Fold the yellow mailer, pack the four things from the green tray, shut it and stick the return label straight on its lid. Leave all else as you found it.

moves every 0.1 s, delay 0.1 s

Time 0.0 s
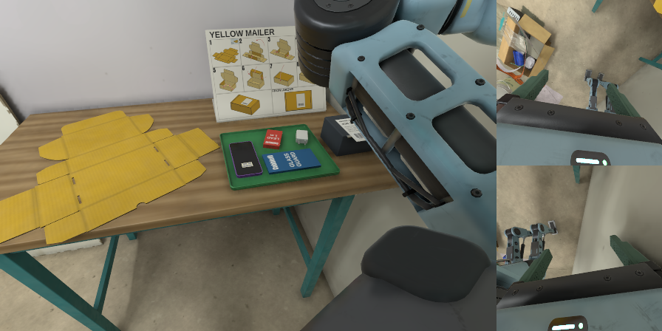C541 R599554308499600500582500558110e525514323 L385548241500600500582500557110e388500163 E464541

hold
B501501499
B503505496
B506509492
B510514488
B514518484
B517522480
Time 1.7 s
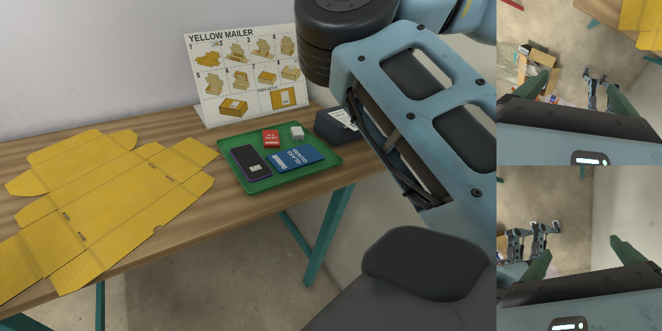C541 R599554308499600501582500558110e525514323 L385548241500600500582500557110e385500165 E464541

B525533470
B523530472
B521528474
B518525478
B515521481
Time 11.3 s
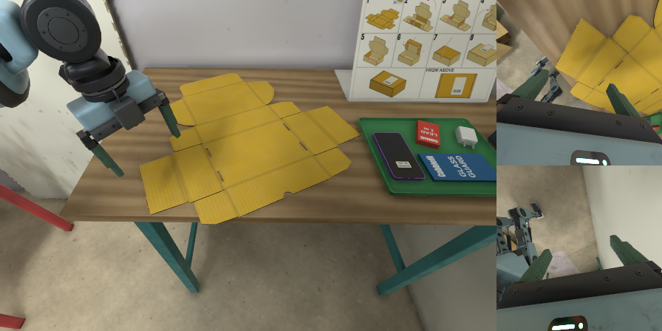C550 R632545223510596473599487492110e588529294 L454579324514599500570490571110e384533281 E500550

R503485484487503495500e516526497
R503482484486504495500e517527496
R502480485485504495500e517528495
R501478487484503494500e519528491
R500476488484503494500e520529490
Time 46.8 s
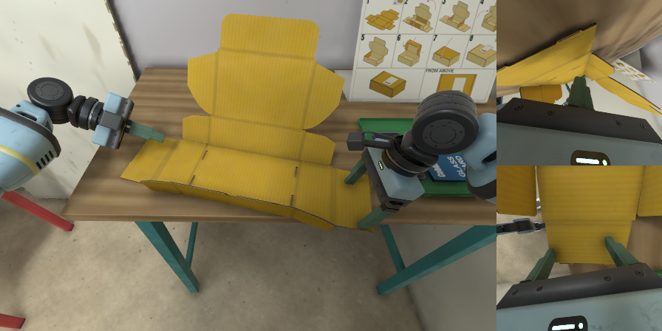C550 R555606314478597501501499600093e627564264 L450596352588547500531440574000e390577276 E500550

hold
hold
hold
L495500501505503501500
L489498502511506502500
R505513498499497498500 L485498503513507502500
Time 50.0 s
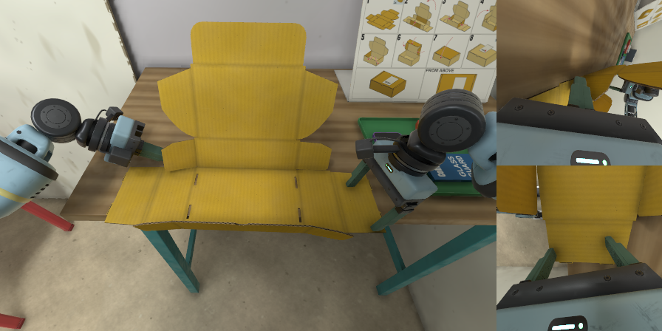C550 R558606312479598496480499598093e627563263 L458601338579559512561421490000e381582263 E500550

L511498486505496517500
L513497489504497518500
L514497491502497518500
L517498493503497519500
L519498496505497519500
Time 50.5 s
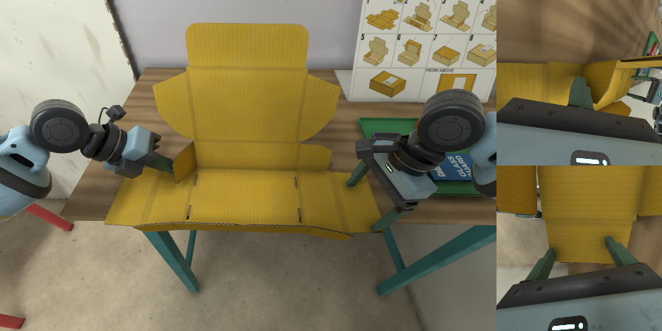C550 R558606312479598496480499598093e627563263 L464600330556580522583445489000e381577268 E500550

L521499498507496517500
L523500500508495516500
L525502505507496516500
L526504510505496517500
L524508516501497517500
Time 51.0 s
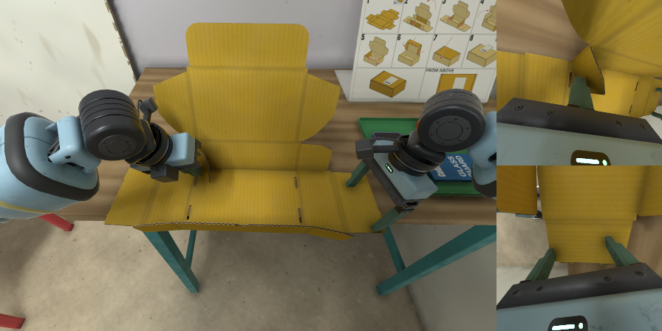C550 R558606312479598496480499598093e627563264 L475600330527589537596475491000e397575282 E500550

L520509518498498516500
L508503509498498510500
L497493498e500491504
L489481490
L488471487500501498500
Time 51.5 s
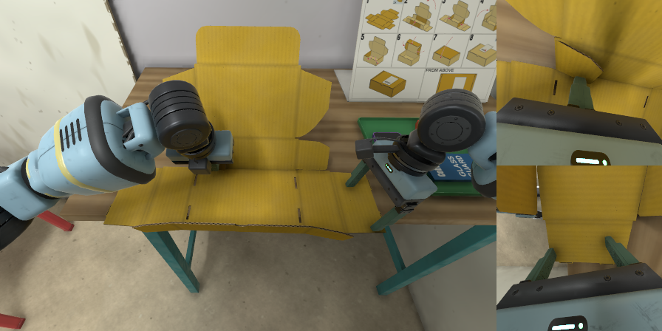C550 R558606312479598496480499598093e627563264 L480599334508593537600493495000e405570288 E500550

L494463489501502493500
L498461490501502488500
L493474485497502491500
L485491478493501497500
L476500469488501501500e475490488
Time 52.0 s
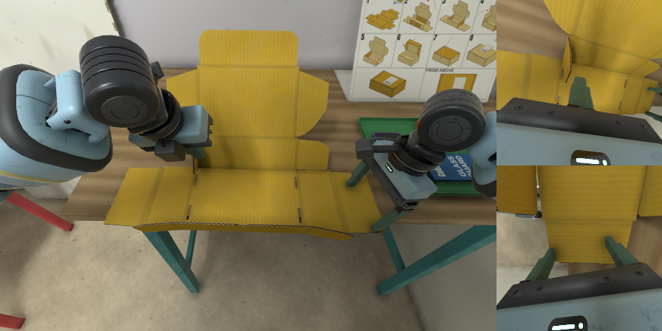C550 R558606312479598496479499598093e627563264 L475583325521591535598480492000e397567285 E500550

L470503460483502502500e468481485
L470503454483502502500e466478482
L475506450485501502500e472486481
L481510448488501502500e476496480
L486516449490501502500
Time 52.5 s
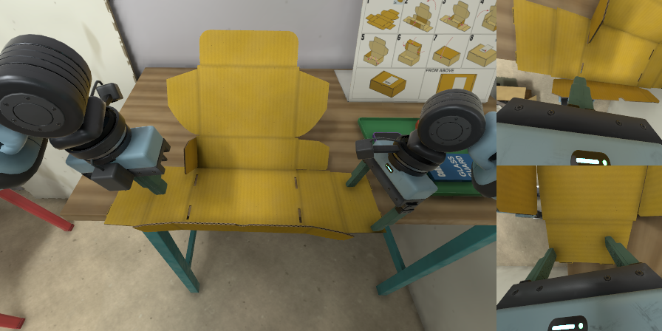C550 R558606312479598496480499598093e627563264 L460585301519598510598481495000e381560275 E500550

L491523461493501501500
L496530476495500501500
L502537496
L506539513
L501527522501500500500
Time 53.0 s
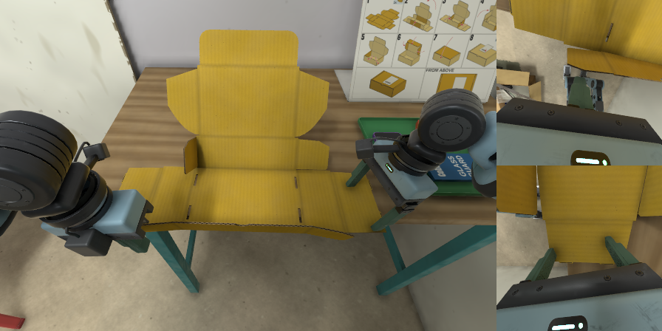C550 R558606312479598496479499598093e627563264 L457599288517598501598483496000e377567269 E500550

L494511524503500499500
L492502527505500498500
L495499529507500498500
L501497529506499497500
L506495528504499497500
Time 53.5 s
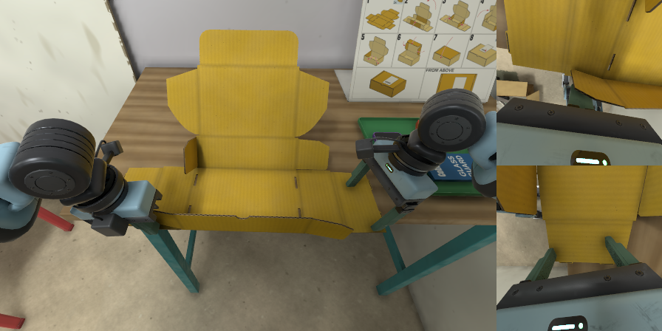C550 R558606312479598496480499598093e627563264 L455604301520598509598480494000e376568267 E500550

R501513499 L512494526502500498500
L518494523499500499500e518498520
L523495517494501501500
L526497511491501503500
L529499505492501505500
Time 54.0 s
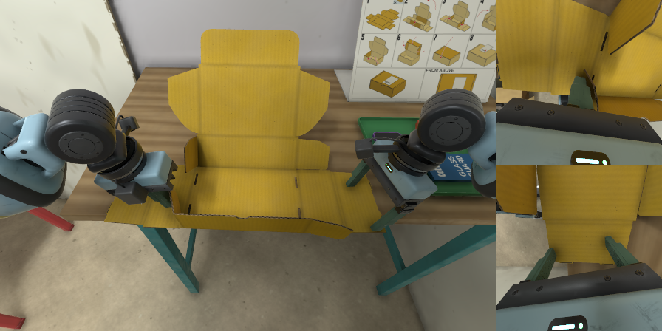C550 R558606312479598496480499598093e627563264 L464601313522597505598479495000e387567278 E500550

L529500500494500506500
L528502494495500505500
L525504488496500505500
L520506483498500505500
L515505483499500504500e511494507
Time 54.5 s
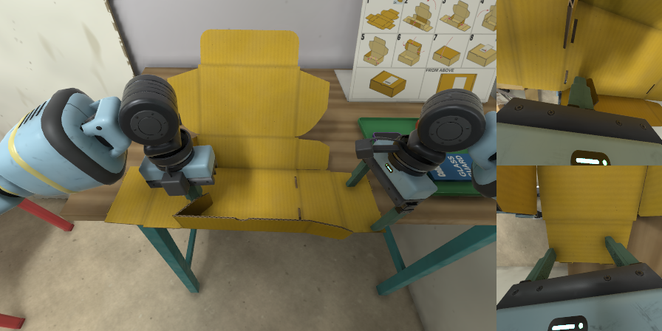C550 R558606312479598496480499598093e627563263 L478602309512599495599488496000e403568288 E500550

L503497495e501482506
L492485511
L489474518e493479503
L493467517500500499500e495470505
L497463513501500498500e495471504
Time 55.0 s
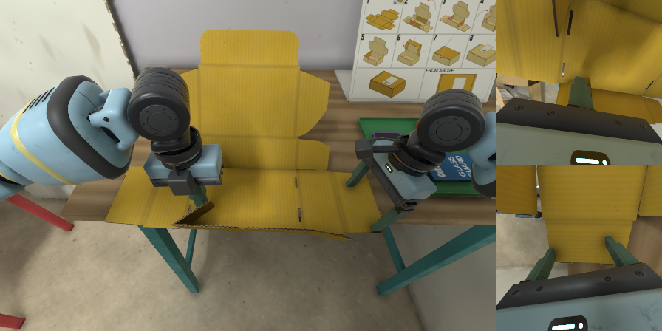C550 R558606312479598496480499598093e627563263 L477596310509599495599490496000e402561290 E500550

L500464510501500496500e498479503
L501478506
hold
hold
hold
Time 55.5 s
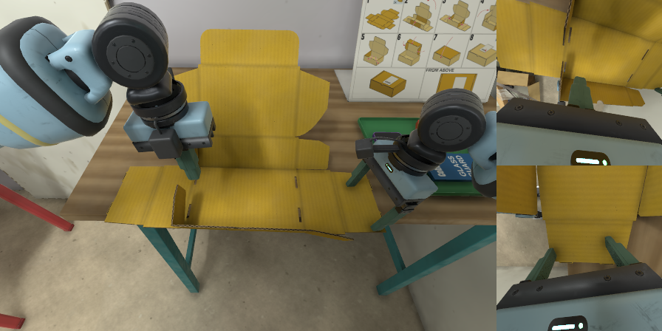C550 R558606312479598496480499598093e627563264 L476582314514599496599486496000e400551291 E500550

hold
hold
hold
R503504499 L500500502501506500510
R506496500499499499495 L499500504501512501518
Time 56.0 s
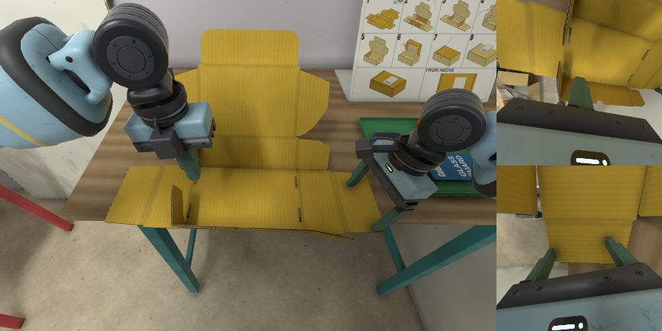C550 R558606312479598496480499598093e627563263 L476582313513599496599486495000e400551291 E500550

R506489501 L498500504501515501500
R503485502499500501490e501490501 L497500502501516501511e499492501
R501486504498503502500 L496500502502517501500
R500489506497506502491 L496499503502518501507
R500492508495508503500 L497500503502518501500
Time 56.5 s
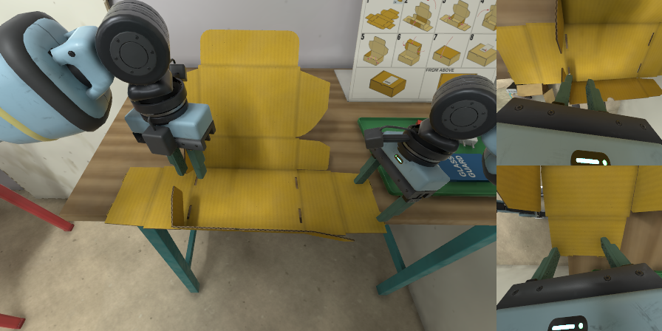C550 R560600313478597494483502598071e628560264 L475582315510599495593489466033e400549291 E500550

R500492510494510504492 L497500503502518501507
R500492511493512504500 L497500503502518501500e501492501
R499492512493513505492 L497500503502518501507e498485500
R499493512493513505500 L497500503501518501500
R499494513492514505492 L497500503501518501507
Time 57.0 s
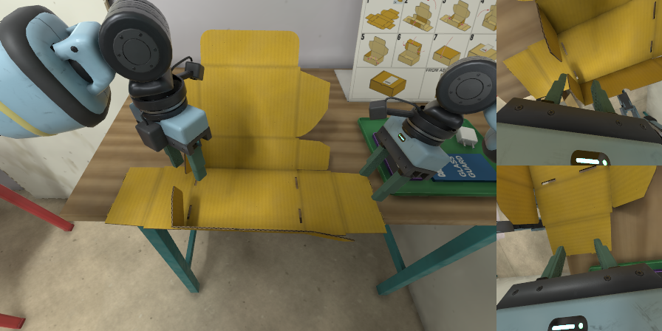C550 R560596318468594488503513599053e625560267 L473582317507600496576492436048e400545291 E500550

R499495513492514505500 L497500503502518501500
R499496513492514505492 L497499503502518501507
R498497512492514506500 L497499503502518501500
R498497512492513506492 L497500503502518501508
R499497513492513505500 L497500503502519502500
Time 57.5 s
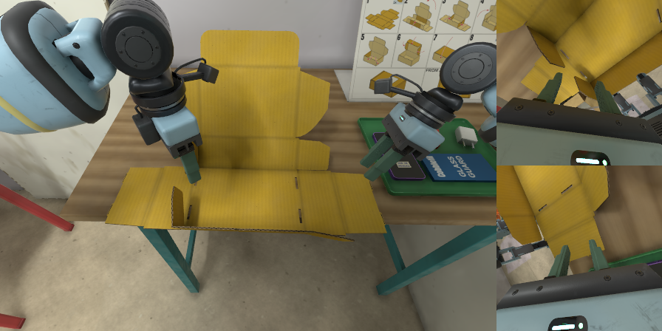C550 R559594325455588484526530592030e623561269 L471582318504600497550496414069e400545291 E500550

R499498512493513505496 L497500504502518502508
R498499512493513506500 L497500504502517501500e499495500
R498500512492514506496 L497499503502517501508
R498500512491515506500 L497499502501515501500
R498500513491515506496 L498500502501513501507
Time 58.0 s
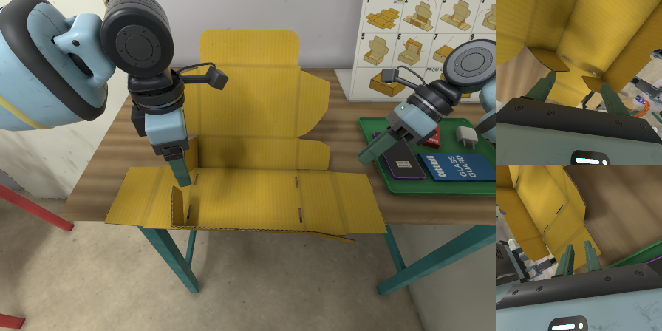C550 R558592332442580485544546577021e621562271 L470581320501600500519500402086e400543291 E500550

R497500512491515506500 L498500502501511500500
R497500512491515505497e498501501 L498500502501509500508
R498500512492515505500e499500501 L499500502501508501500
R498500512492515506496 L499500501501506501508
R498502511491515506500 L499500501500505500500
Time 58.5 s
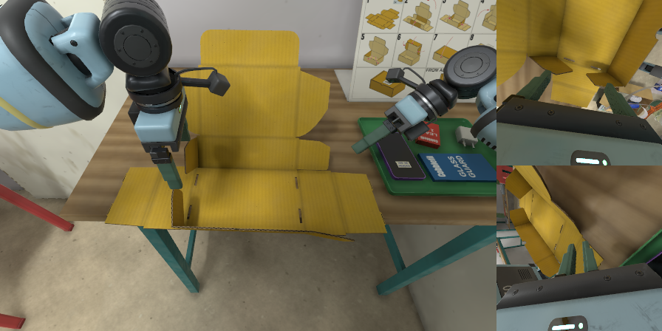C550 R557592339430571490556563554010e620564271 L469581321500600502501502400108e400543291 E500550

R497501511491514505500 L499500501500503500500
R497500511493513505500
R498500509494512504490
R499500506495509503500
R499500504497505502500
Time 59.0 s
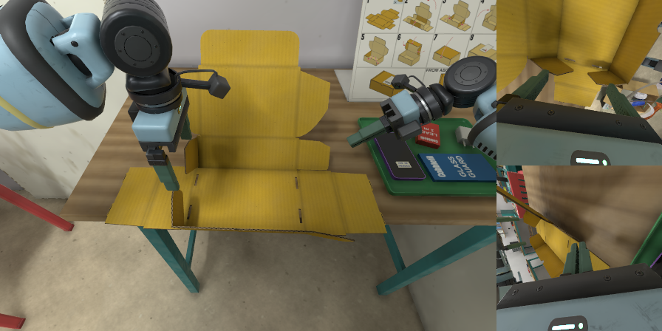C550 R556593344423564499560574530000e619566271 L469581321500600502497502400109e400543291 E500550

hold
R500501501
R500500500500500500500
R500500500
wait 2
L499500499
hold
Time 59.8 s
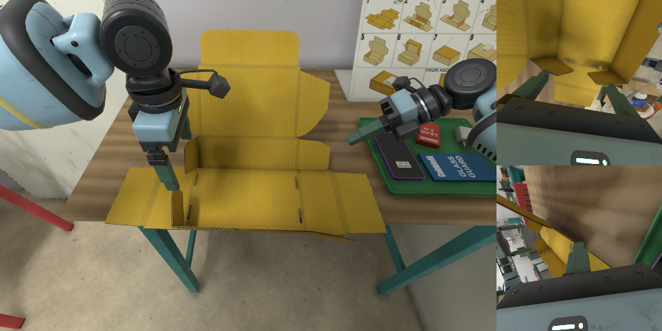C550 R556593345422563500560575526000e619566271 L468581321500600502497502400109e400543291 E500550

hold
hold
L499504500500501500500
L498508500501502500500
L498510500501503500500
L498509500
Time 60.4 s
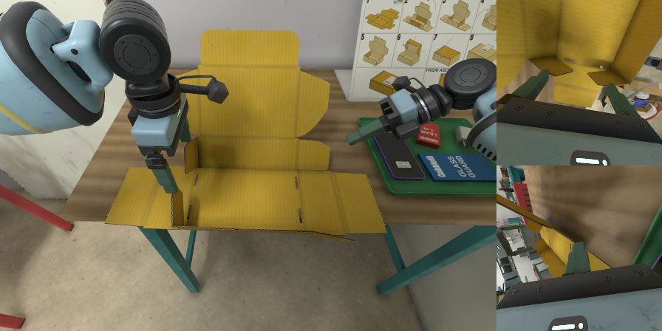C550 R556593345422563500560575526000e619566271 L468584321500600503495503400109e399545290 E500550

L499508500
L500507500500500500487
L501508499
L502509499499500500477
L504510498
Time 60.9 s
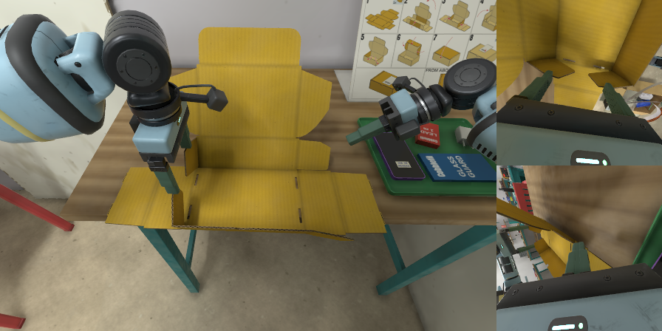C550 R556593345422563500560575527000e619566271 L468586321500600504494504400082e398546290 E500550

L505511497499500500479
L505512496498499500500
L505512497496499500484
L505514497494499501500
L504513498494499501496
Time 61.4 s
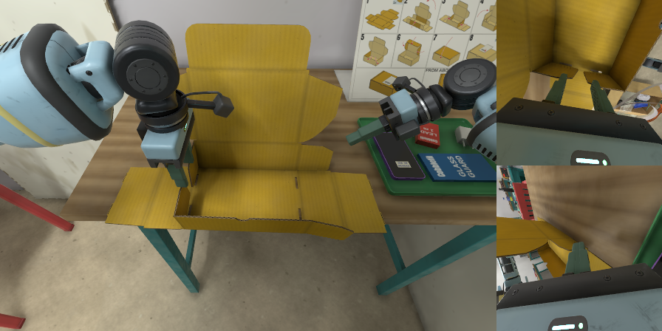C550 R556593345422563500560575527000e619566271 L470589320500600501496501400045e400547291 E500550

L502515499495499500500
L501515500
L500516500
L499516500498500501500
hold
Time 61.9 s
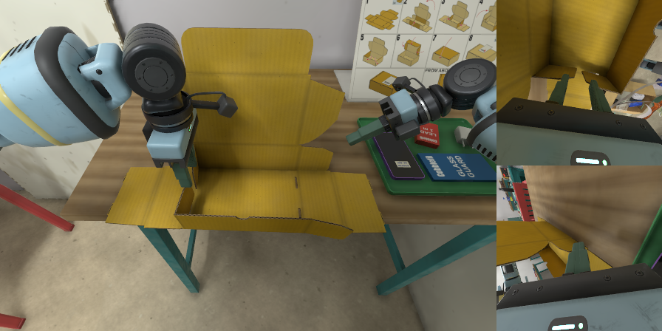C550 R556593345422563500560575527000e619567272 L471590320501600498496498400039e401548292 E500550

hold
R493502509496506503500
R485505515492512505500
R476511511492514505500
R469516502493512504500e499510496
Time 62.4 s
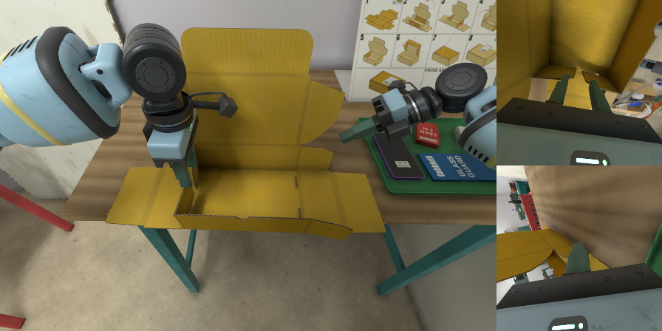C550 R550595349419558506559580512000e617569272 L471590320501600498496498400039e401548292 E500550

R468518491495509503500
R474517484497506502500
R489511480499503501500
R503504478500502500500
R505501476503502500500
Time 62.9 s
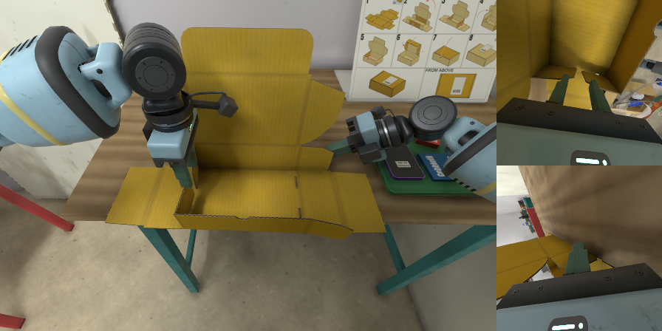C550 R541601340418556512557582502000e622573265 L471589320501600498496498400039e401548292 E500550

R500501475506503498500
R495501478506504493500
R491501481505504488500
R489502485504503484500
R488503489503503482500
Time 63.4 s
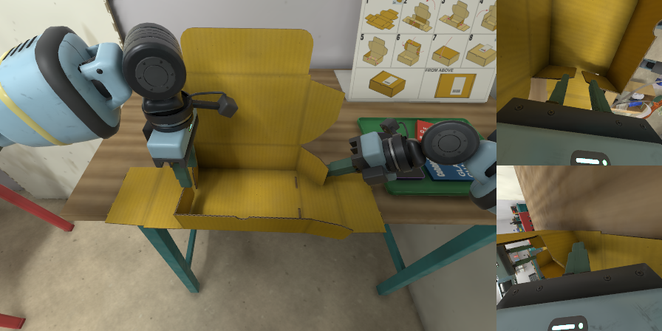C550 R538601328429566523569572506000e629568258 L471589320501600498496498400039e401548292 E500550

R487504491502503481500
R485506493501503481500
R483506496502504482500e481495526
R481504498504504482500
R479502501506504482500
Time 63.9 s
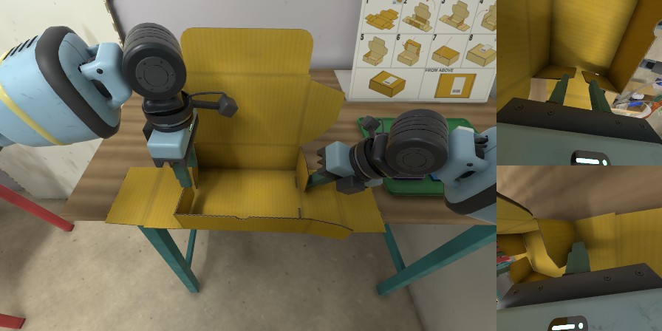C550 R529603324457585531590544504000e620565271 L471589320501600498496498400039e401548292 E500550

R477501504507504483500
R476501509505504483500
R476501514502504483500
R479502519499503485500
R484501520497502487500
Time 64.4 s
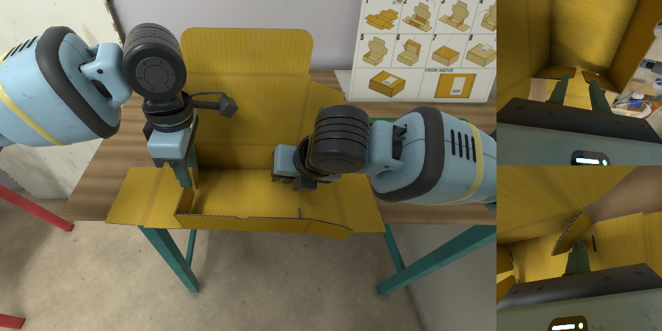C550 R518604329487591539599514499000e598564288 L471589320501600498496498400039e401548292 E500550

R497494508498501492500
R507484493
R511473487500500501500e514485498
R508467486500500503500
R504462489502499508500
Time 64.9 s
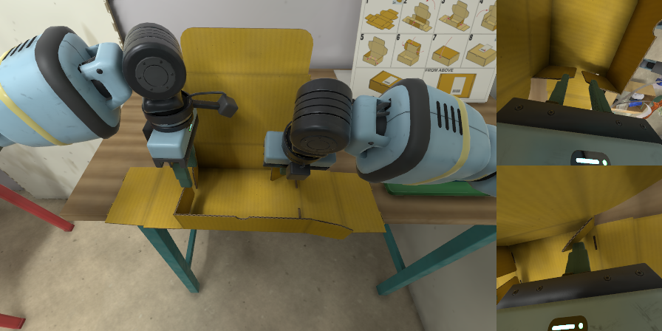C550 R519593326493592538600509498000e598557290 L471589320501600498496498400039e401548292 E500550

R502463490502498512500
R508477485497498508500
R516493477491498503500
R524502468486498500500e523497486
R528504461483499499500e524496484
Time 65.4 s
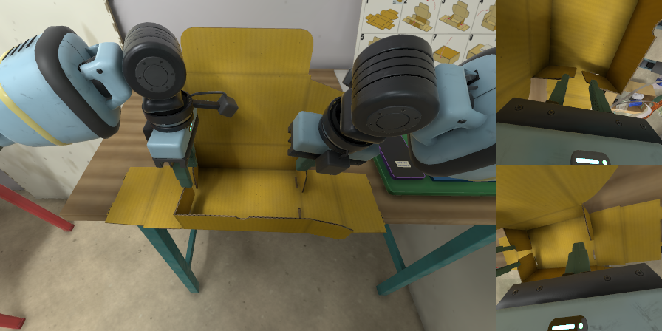C550 R526582314481594529598520500000e609554284 L471589320501600498496498400039e401548292 E500550

R525505455483499498500
R520507451486499499500
R514512450489499499500
R510519451491499499500
R505526466493499499500
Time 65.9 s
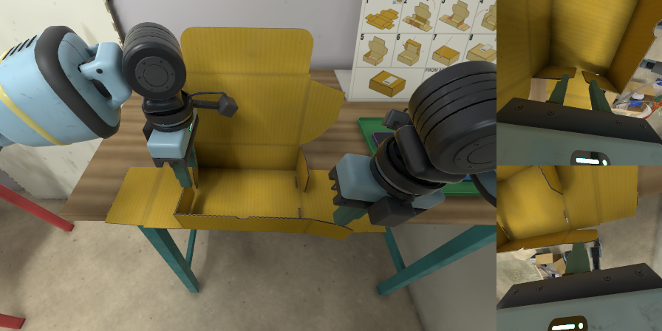C550 R536587288482598506598518497000e619556275 L471589320501600498496498400039e401548292 E500550

R501532484
R497537503
R495536516
R502524522501500500500e503505495
R510509524503501501500e510496491
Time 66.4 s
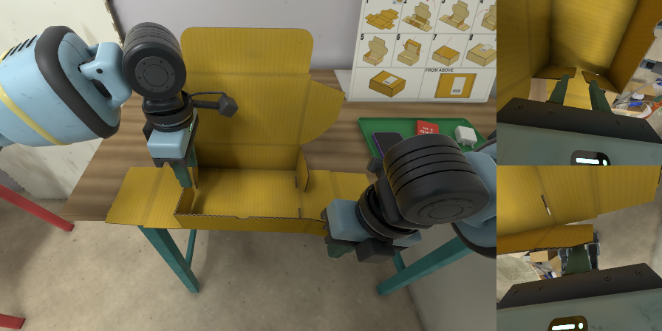C550 R536604288483598503598518497000e620564271 L471589319501600498496498400039e401548292 E500550

R511501527506501502500
R506500528507501502500
R500499529506500502500
R495497528504500503500
R488497527501500502500
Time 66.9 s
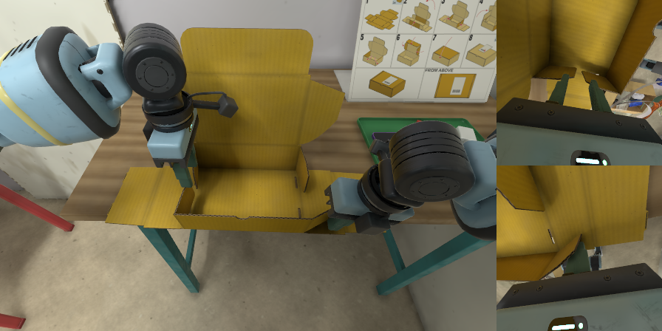C550 R539604303478597514598522498000e622563270 L471589320501600498496498400039e401548292 E500550

R483497523497500501500
R478498518493500499500
R474499513491499497500
R472500507492499496500
R472501502494500495500
